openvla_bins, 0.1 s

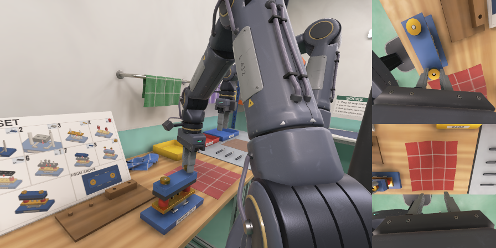R 157 12 826, -10 98 20, 53 -12 84, 50. L 6 142 641, -9 98 20, -45 -22 87, 27. Base. Camera 406, 9 -97 -20

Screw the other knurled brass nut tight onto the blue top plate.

128 128 128 128 128 128 116 128 128 128 125 162 136 0 128 128 128
